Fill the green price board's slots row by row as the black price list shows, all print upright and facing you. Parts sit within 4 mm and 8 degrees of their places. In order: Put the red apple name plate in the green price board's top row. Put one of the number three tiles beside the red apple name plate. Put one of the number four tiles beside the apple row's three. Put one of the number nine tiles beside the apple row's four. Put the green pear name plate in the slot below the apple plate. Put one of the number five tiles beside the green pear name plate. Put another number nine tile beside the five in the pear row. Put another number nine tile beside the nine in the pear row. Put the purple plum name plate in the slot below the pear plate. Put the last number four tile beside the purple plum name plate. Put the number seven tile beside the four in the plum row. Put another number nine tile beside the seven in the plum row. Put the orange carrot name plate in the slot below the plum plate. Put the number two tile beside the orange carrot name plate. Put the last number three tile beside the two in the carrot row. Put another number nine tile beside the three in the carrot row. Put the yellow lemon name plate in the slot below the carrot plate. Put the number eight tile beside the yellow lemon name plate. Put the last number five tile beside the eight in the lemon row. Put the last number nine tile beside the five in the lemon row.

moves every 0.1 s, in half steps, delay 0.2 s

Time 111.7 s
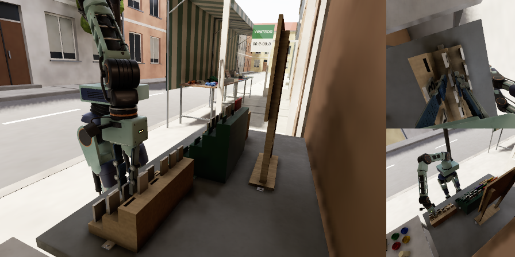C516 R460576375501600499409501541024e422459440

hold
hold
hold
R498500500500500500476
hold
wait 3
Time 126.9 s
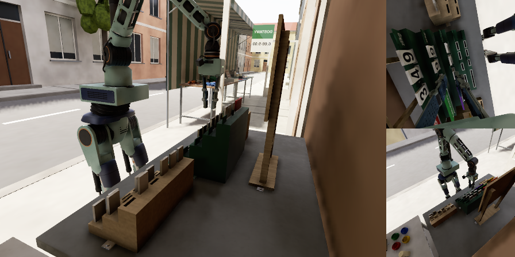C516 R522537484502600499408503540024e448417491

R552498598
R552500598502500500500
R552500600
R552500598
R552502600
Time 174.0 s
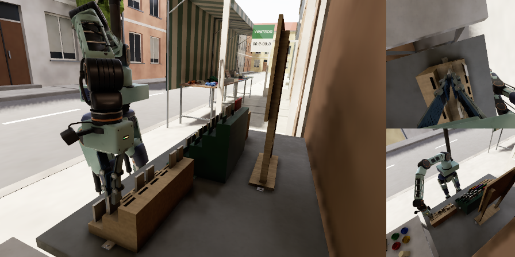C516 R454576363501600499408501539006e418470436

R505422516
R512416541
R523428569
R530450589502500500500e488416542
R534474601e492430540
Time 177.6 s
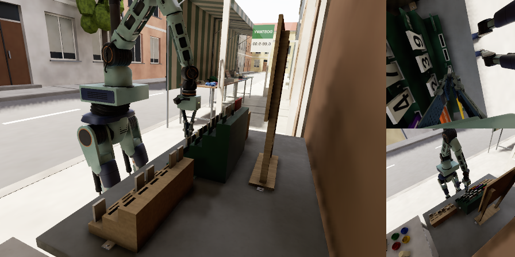C516 R498579495501600500408501540006e462428489

R500520500
R500520500
R500518500
R500514500
R500510500
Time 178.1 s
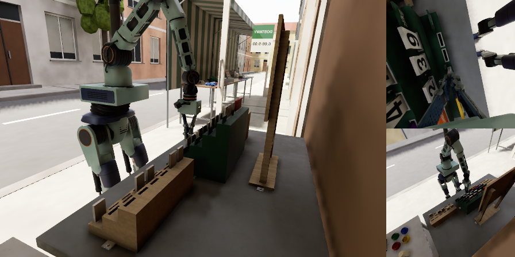C516 R498584495501600500409501541006e466431491

hold
hold
R500502500500500500518
hold
hold
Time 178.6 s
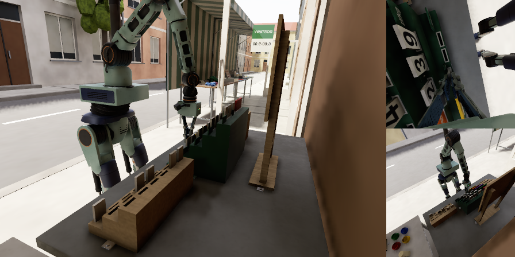C516 R498585495501600500409501541007e468433491

hold
R500496500
R500478500
R498456496
R495430482
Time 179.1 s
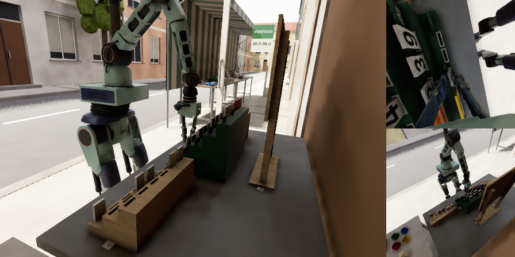C516 R498584495501600499409501541024e467431491

R489414464
R482416441
R475432423
R472458407
R468482395
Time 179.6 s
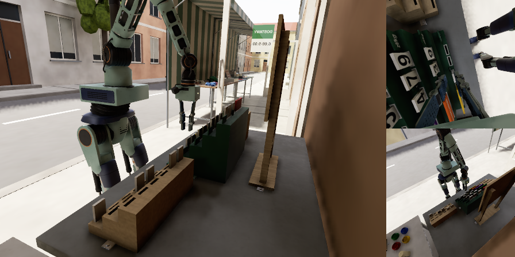C516 R494564483501600499409501541024e446419485

R468496391
R468502391e458518444
R468504393e460522446
R466506393e466522453
R468506393e468524457
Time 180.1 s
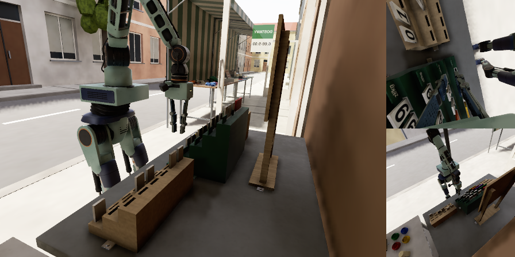C516 R487561456501600500409501541024e436421474

R468506391498498500500e470528457
R468506393
R468506391
R468508393
R468510395
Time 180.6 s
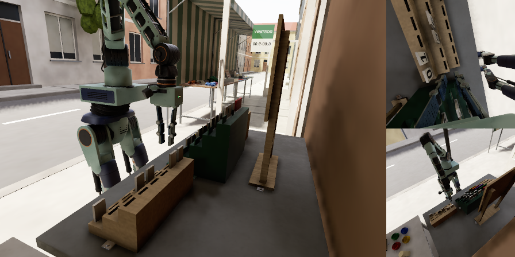C516 R478563426501600500408501540024e427429461

R470520403
R475532417
R484544445
R493548476
R500538492
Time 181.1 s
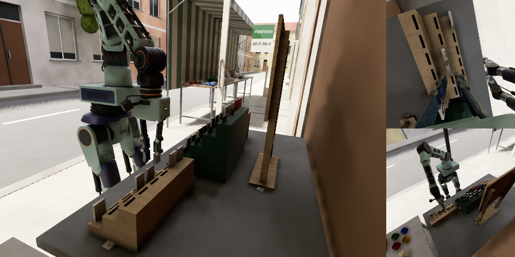C516 R470569401500600500408500540024e421442449

R500524498
R500512500
hold
hold
hold
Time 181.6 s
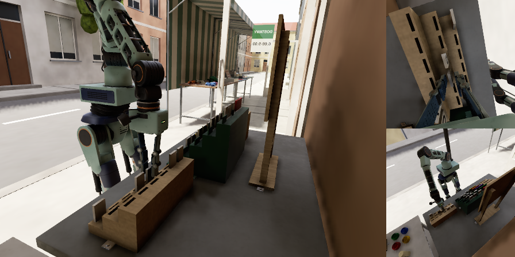C516 R470576399500600499408501540024e422448445

hold
R500500500500500498476
hold
hold
hold
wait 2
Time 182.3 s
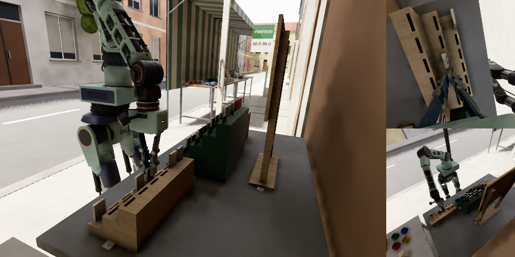C516 R470576399501600499408502540007e422448445

R500488500
R500468500
R502448506
R503438514
R508448538
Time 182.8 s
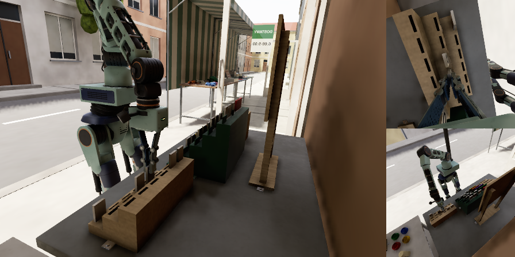C516 R470573399501600499408502540006e421446447

R519474569
R526494593
R528502603
R530502607
R530502609
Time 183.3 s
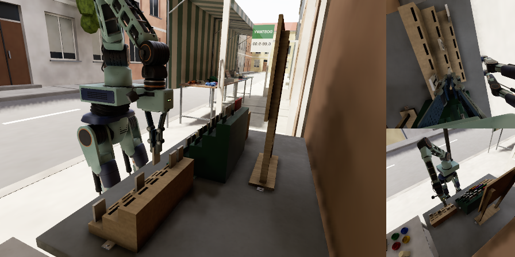C516 R474563413501600498408502540006e422434455

R530504609
R530508609
R530510609
R530512609
R530516605
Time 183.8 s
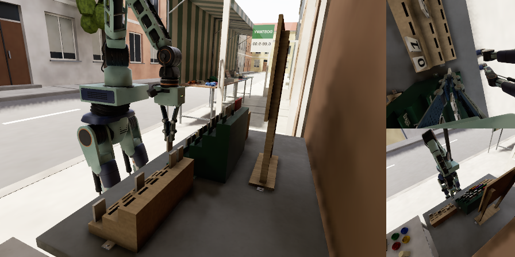C516 R482564446502600498408502540006e434424470

R530522605
R526528595
R523534579
R516538555
R509538532
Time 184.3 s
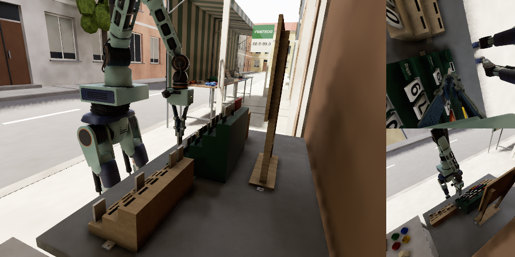C516 R490570474501600499408502540006e448423480

R503528516
R502518506
R500508502
R500504500
hold
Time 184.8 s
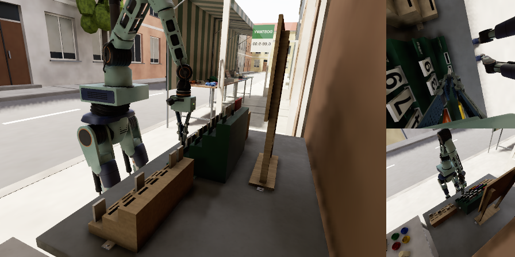C516 R492578480502600499408502540006e456427482

R500500500
hold
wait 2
R500508500
R500516500
R500522500
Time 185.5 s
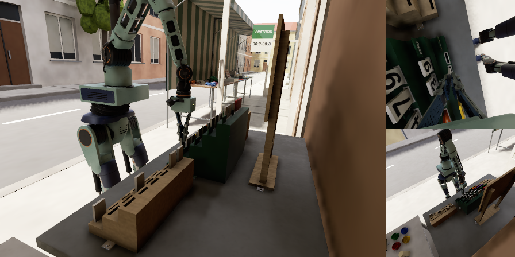C516 R492579480502600499408502540006e456428482

R500522500500502498500
R500522500
R500518500
R500514498
R500510500
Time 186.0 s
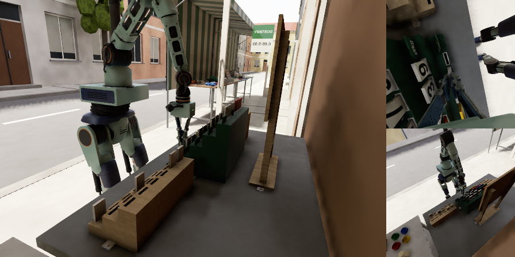C516 R492585480502600500409502541006e461432482

R502506500
hold
hold
R500500500500500500518
hold
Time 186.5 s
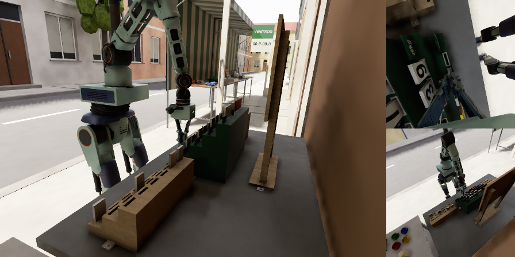C516 R492586480502600500409502540006e462433482

hold
hold
R500496500
R500478500
R498456496
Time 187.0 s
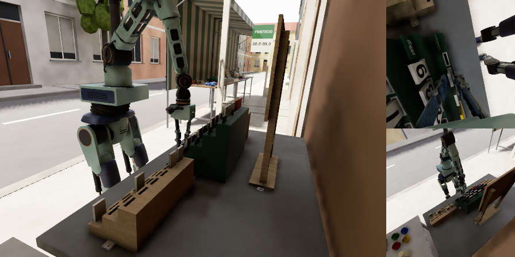C516 R492586480502600500409502540024e462433482

R491430482
R483416465
R472428439
R463454418
R458478402
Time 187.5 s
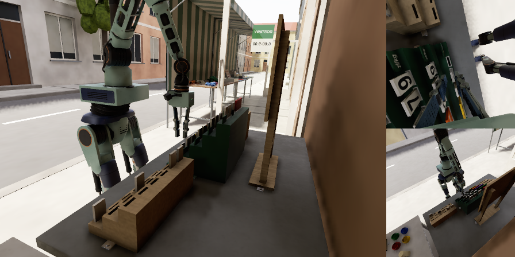C516 R488568473502600499409502541024e444422479

R454494396
R454504398
R456504398e450522450
R454504396
R454504396
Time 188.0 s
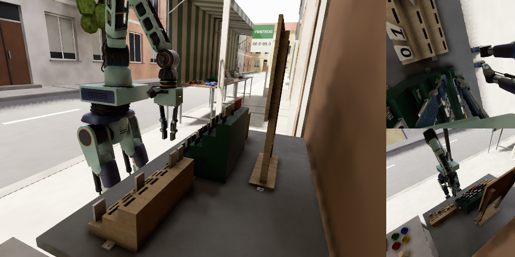C516 R476566445502600500409502540024e428424467

R454504396
R454504396
R454504396
R454504396498498502500
R454502396
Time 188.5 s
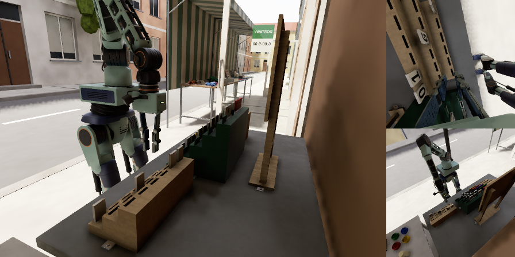C516 R465567419502600500409502541024e419431457

R456502398
R454504396
R456508396
R458520400
R460536406
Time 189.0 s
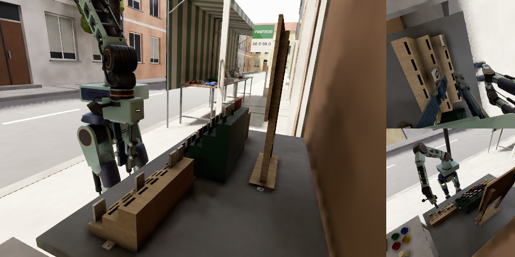C516 R453568391501600500408501540024e410443447

R465550421
R473556437
R486556461
R497548484
R500532496
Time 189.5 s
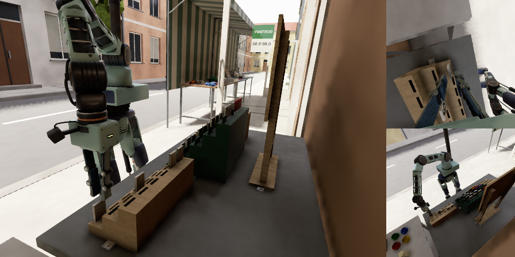C516 R443580369501600500408501540024e408463437

R500520500
hold
hold
hold
R500500500
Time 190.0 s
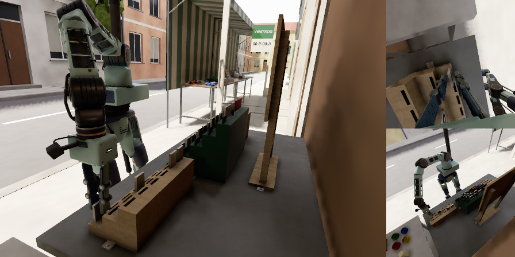C516 R443586368501600499408501540024e409469435

hold
hold
R500500500500500500476
hold
hold
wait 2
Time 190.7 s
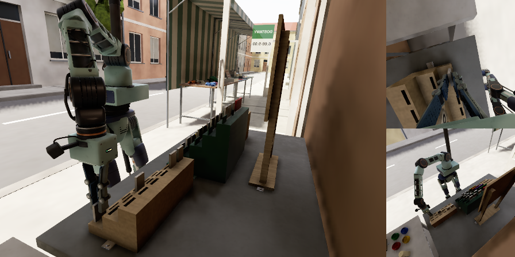C516 R443586368501600499408501540008e409469435

hold
R500490500
R500468500
R502450506
R507440516
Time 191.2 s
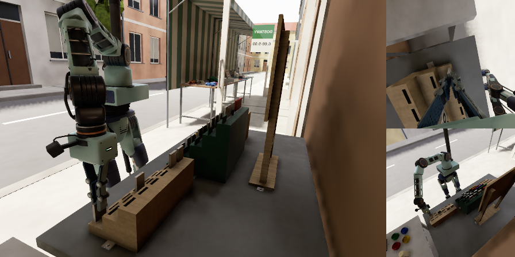C516 R443583368501600499408501540006e409467436

R516450539
R531470569
R542488592e505440528
R544494600
R544496602
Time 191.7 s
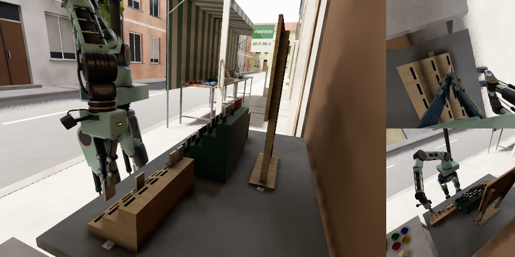C516 R448573380501600498408501540006e409454441

R546498604
R546498602
R546496604
R544496604
R544496602
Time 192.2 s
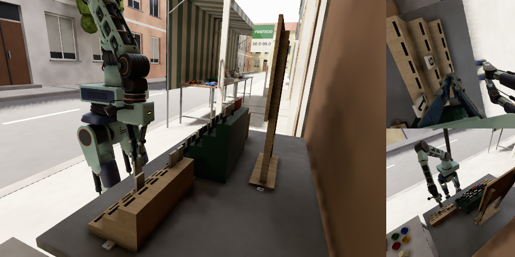C516 R462572411501600498408502540006e417437452

R546496602
R546496604
R546496604
R544498602
R544500602
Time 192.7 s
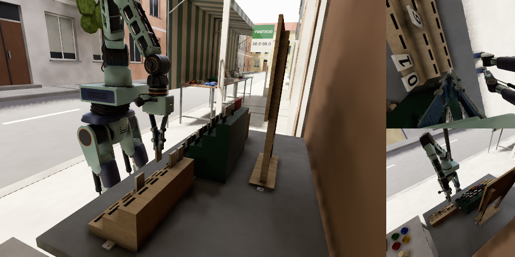C516 R473571436501600498408502540006e427429461

R546504602
R542508592
R533518575
R524524553
R513530531
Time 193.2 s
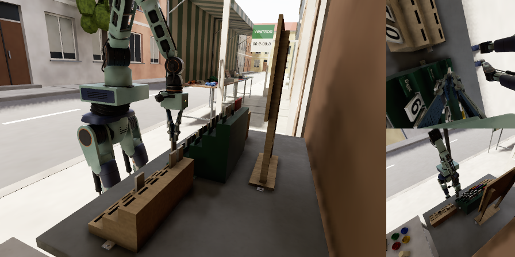C516 R484572463501600499408502540006e441425473

R506526512
R502516504
R500508502
hold
hold
